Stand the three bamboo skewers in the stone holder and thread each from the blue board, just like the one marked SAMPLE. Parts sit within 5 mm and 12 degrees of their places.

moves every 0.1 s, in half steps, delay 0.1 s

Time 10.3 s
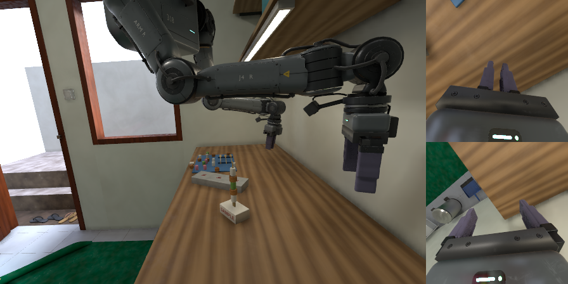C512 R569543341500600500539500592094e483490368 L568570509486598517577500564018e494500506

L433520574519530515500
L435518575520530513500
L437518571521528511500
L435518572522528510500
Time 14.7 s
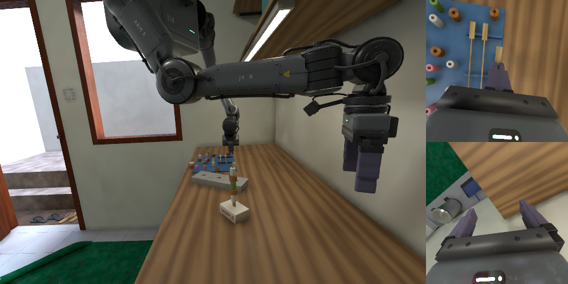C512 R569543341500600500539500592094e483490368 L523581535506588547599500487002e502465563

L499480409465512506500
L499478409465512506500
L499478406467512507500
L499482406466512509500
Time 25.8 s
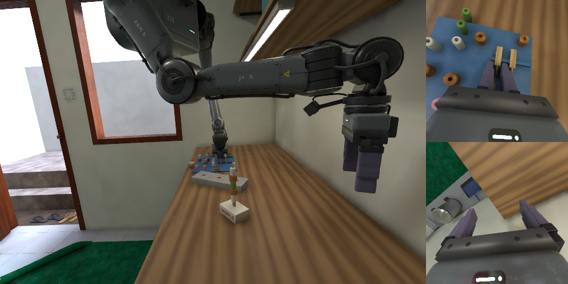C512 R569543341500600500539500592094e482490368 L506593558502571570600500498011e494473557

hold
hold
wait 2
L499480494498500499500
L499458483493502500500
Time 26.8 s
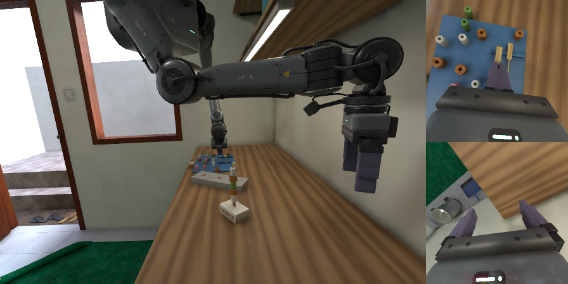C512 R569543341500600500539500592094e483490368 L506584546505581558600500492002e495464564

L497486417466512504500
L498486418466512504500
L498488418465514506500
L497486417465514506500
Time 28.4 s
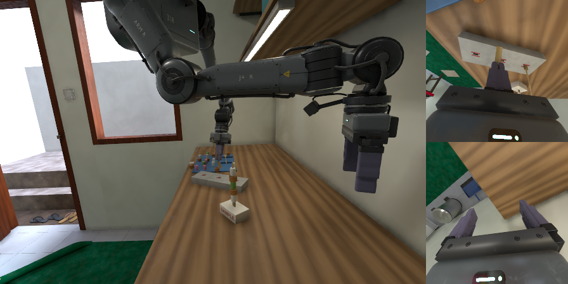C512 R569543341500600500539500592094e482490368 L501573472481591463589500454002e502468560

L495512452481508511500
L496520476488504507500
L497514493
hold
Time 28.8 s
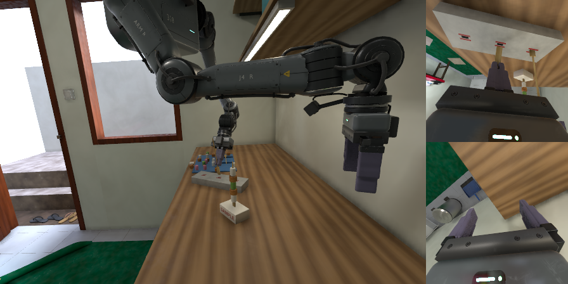C512 R569543341500600500539500592094e482490368 L500576463473584453587500450002e502474555

L502502501500500500500
hold
L500500500
hold
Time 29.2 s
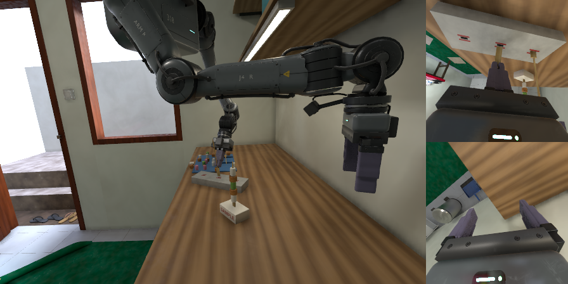C512 R569543341500600500539500592094e482490368 L500576463473584453587500450002e502474555

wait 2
L501504498
L501508498498502499500
L501508498
L500508500500500500500
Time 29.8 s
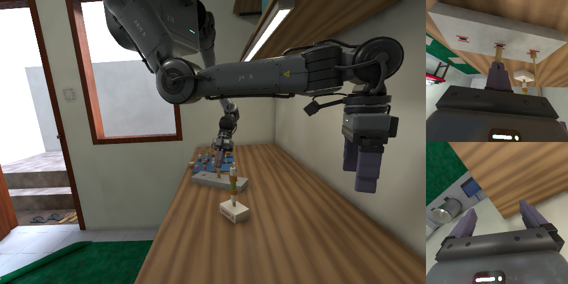C512 R569543341500600500539500592094e483490368 L500577463473584453586500449002e502474555

hold
L499504497
L499502497499500502500
L498502499496500502500
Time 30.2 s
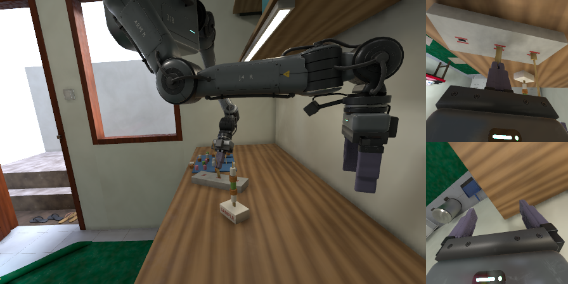C512 R569543341500600500539500592094e482490368 L500578463472584453586500450002e502475554

L501502503492500505500
L502502504488500507500
L504502505486500507500
L504502505486500507500
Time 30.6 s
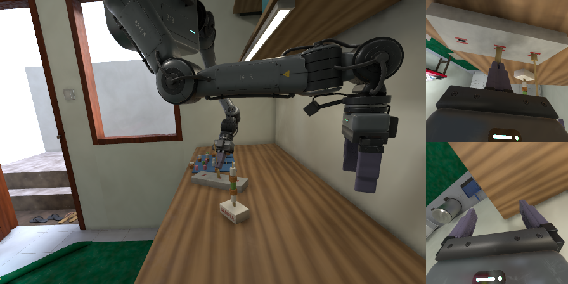C512 R569543341500600500539500592094e483490368 L501578464469578446586500450002e503475554

L502504504488500507500
L502504504488500507500
L502506504491500506500
L502508501495500504500
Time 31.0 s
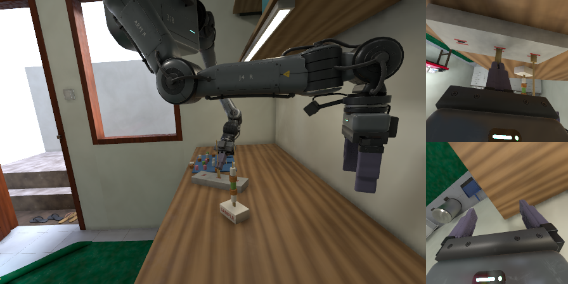C512 R569543341500600500539500592094e482490368 L501579465465572440586500450002e504475553

L500510500
L499512502
L499512502
L500512500498500499500
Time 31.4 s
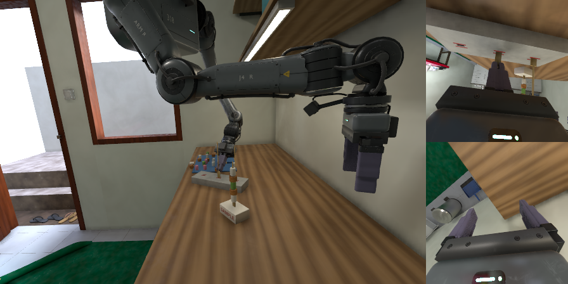C512 R569543341500600500539500592094e482490368 L501582465464571439586500450002e504477552

L500510500
L500510500
L501508498
L501506498
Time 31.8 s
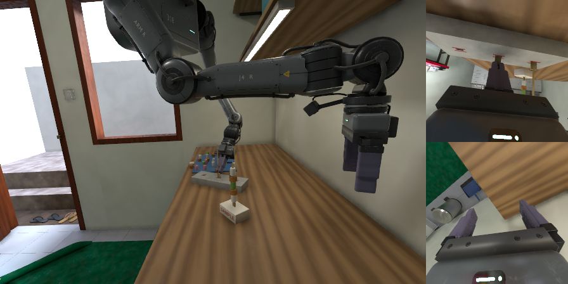C512 R569543341500600500539500592094e482490368 L501584465465571439586499450002e503478551

L500504500500496500500
L500504500500488500500
L500502500500488500500
hold
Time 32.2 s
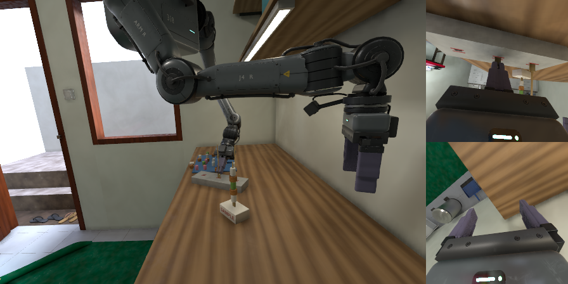C512 R569543341500600500539500592094e483490368 L502584465468570437589499455002e501478552

L498502499502498501500
hold
hold
L500502500500498500500
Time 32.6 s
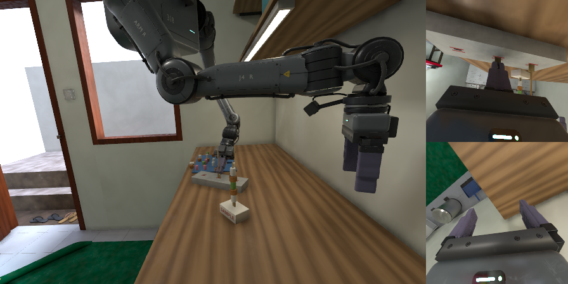C512 R569543341500600500539500592094e483490368 L502584465469571437590500456002e501477552

L500500500500496500500
L500500500500490500500
L500500500500488500516
L500500500500492500500
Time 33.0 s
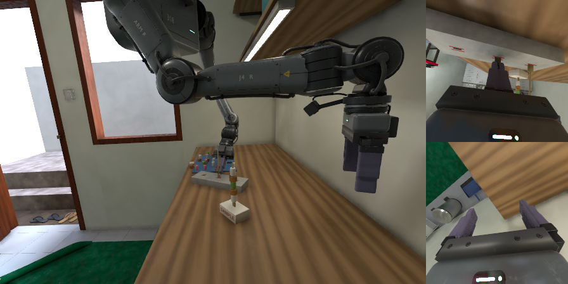C512 R569543341500600500539500592094e483490368 L502584465473571435592500461002e499477553

hold
hold
hold
hold
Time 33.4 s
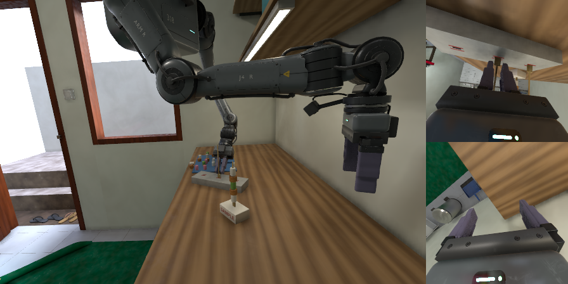C512 R569543341500600500539500592094e483490368 L502584465473571434593500462018e498477553

hold
hold
L508494522
L517486547504498498500
L523486572516496494500
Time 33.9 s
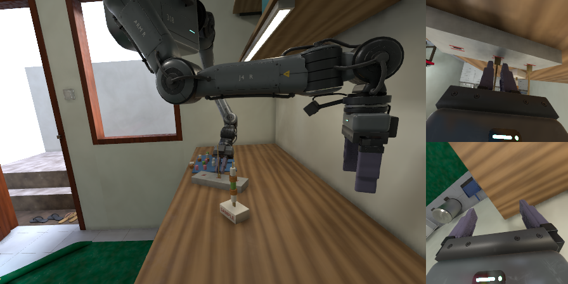C512 R569543341500600500539500592094e482490368 L503584468474571435593500463018e499474556

L520494584525494490500
L516500579531492489500
L512504570534492488500
L510508566534492488500
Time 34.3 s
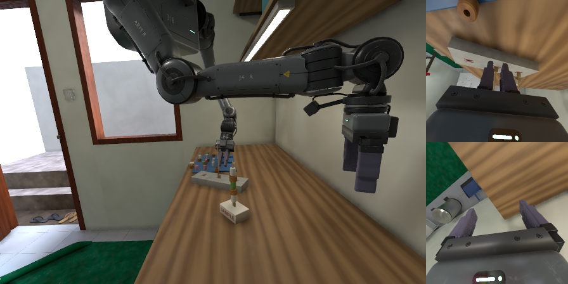C512 R569543341500600500539500592094e483490368 L507582485482584449594500467018e500464564

L510508566534492488500
L509506568535492489500
L509506568535492489500
L507506566534492491500
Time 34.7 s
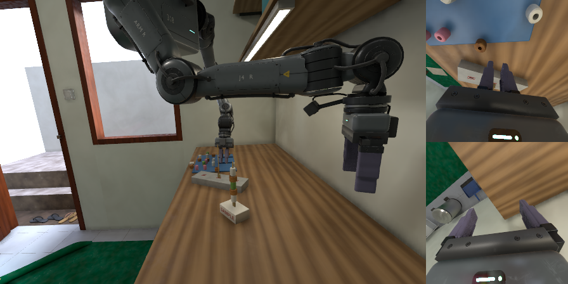C512 R569543341500600500539500592094e483490368 L509584500492596473596500473018e499459567

L507506566534490491500e490494505
L507504566536492492500e489498502
L507504566536492492500
L509504568536492492500
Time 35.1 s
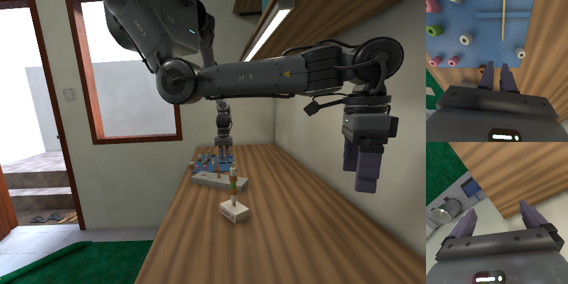C512 R569543341500600500539500592094e482490368 L511585515500600499598500479018e498458568

L506502568538492493500
L507502566537492495500
L505502565535492494500
L507500566537492495500
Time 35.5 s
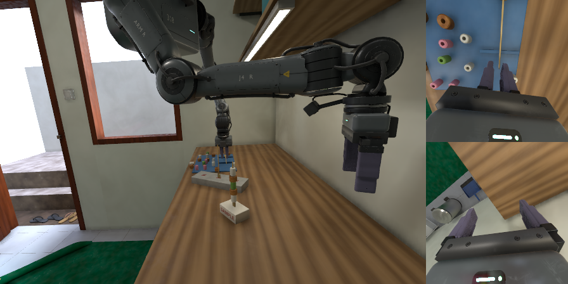C512 R569543341500600500539500592094e482490368 L512585530504596526599500486018e496460567

L504498567538492496500
L505498565537492495500
L505498565535492497500
L505498563534492498500
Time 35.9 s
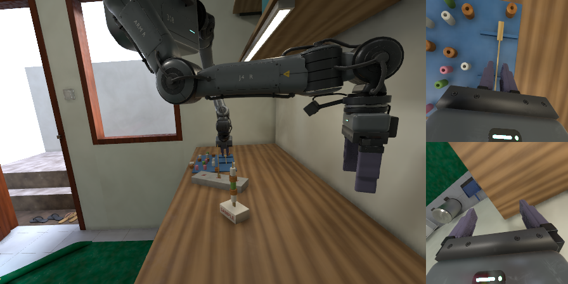C512 R569543341500600500539500592094e482490368 L513585545504585552600500492018e495464564

L505498555532492499500
L502498542524494499500
L502498527517496499500
L501498513
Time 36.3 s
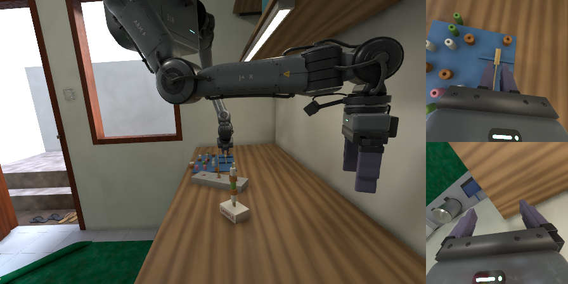C512 R569543341500600500539500592094e482490368 L514585556502572569600500497018e494469561

L500500504
hold
L500500500
hold
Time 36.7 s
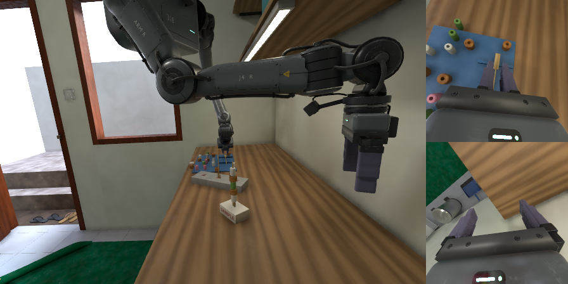C512 R569543341500600500539500592094e482490368 L514585558502571571600500498018e494469561

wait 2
L500520500
L503538499
L502540497
L501532498
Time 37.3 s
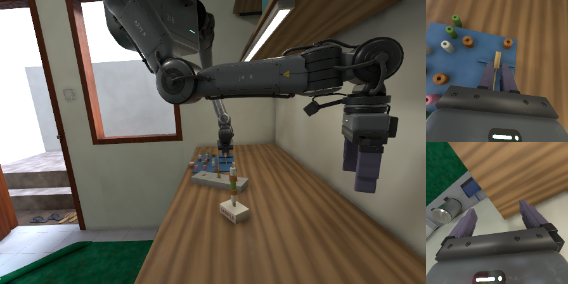C512 R569543341500600500539500592094e482490368 L515590557502571571600500498018e496473557

L500518500
L500506500
hold
L500500500500500500482
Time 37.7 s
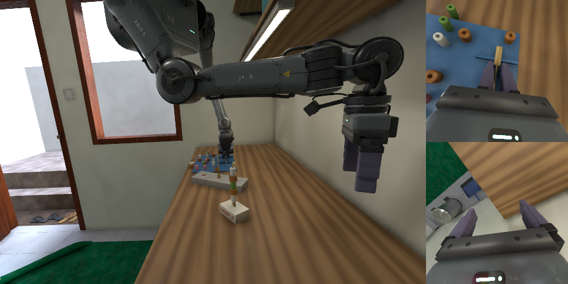C512 R569543341500600500539500592094e482490368 L515593557502571571600500498018e496474556

hold
hold
hold
hold
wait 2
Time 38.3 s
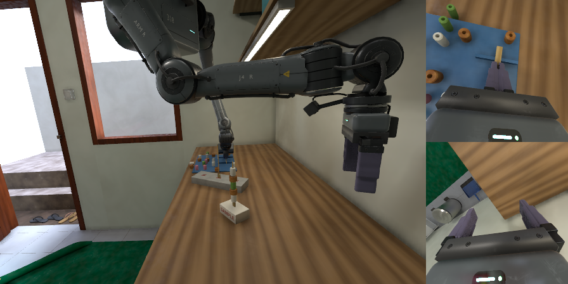C512 R569543341500600500539500592094e483490368 L515593557502571571600500498003e496474556

hold
L496478495497500501500
L494458484493502500500
L488458464483506501500
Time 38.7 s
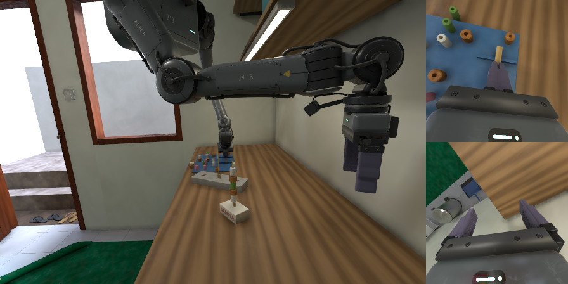C512 R569543341500600500539500592094e483490368 L514589556502573569600500497002e495471559

L480468442473510502500
L475478432467512503500
L475484429467512503500
L474488426466512504500
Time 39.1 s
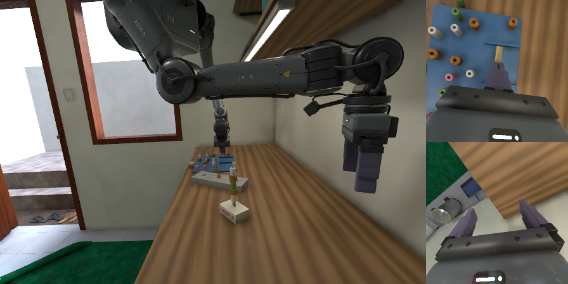C512 R569543341500600500539500592094e483490368 L509583541506586550599500488002e497462565

L472488425465514506500
L473486428465514506500
L473486428465512506500
L474486426467512507500
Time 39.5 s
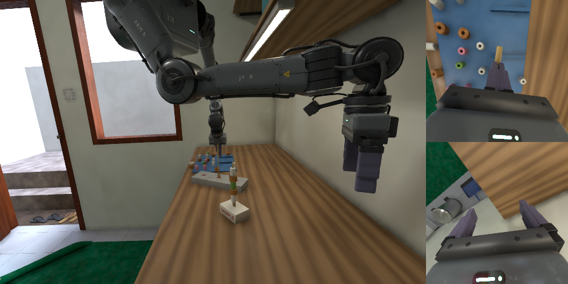C512 R569543341500600500539500592094e483490368 L503580525505597525598500478002e500456568

L474486426467512507500
L471484427466512509500
L471482427467512510500
L471484427467514510500
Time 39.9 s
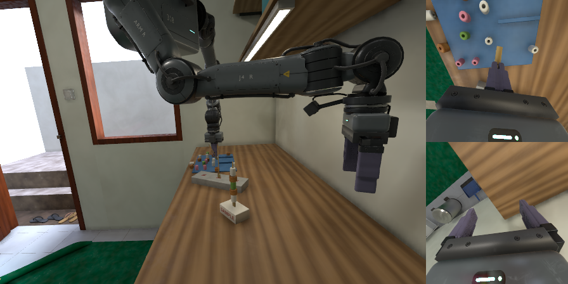C512 R569543341500600500539500592094e482490368 L497576508500600500595500469002e502454569

L471484427466514512500
L468486427468512513500
L468488427470512514500
L469492426469512515500
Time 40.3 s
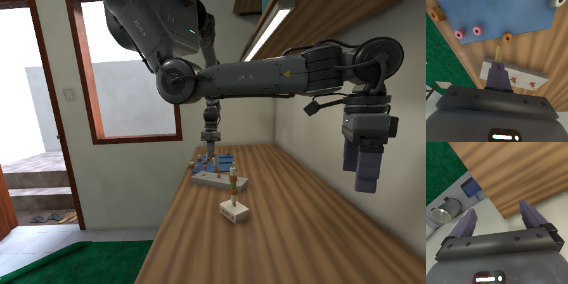C512 R569543341500600500539500592094e482490368 L490573492490597476592500460002e502456568

L468494427469512515500
L471498431471512515500
L472502439474512514500
L484512459481508511500
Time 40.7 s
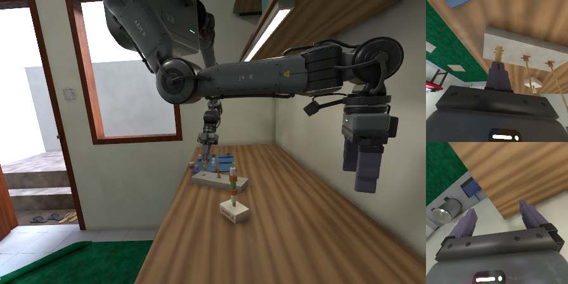C512 R569543341500600500539500592094e482490368 L483573477476587457587500451002e501462564

L491520477488504507500
L495514492493502503500
L498504499
hold
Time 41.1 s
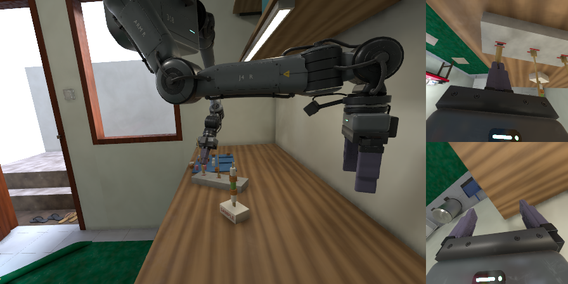C512 R569543341500600500539500592094e482490368 L482576474472584453586500450002e500465562

hold
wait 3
L500504500
L501508498498500499500
L501508498497500501500
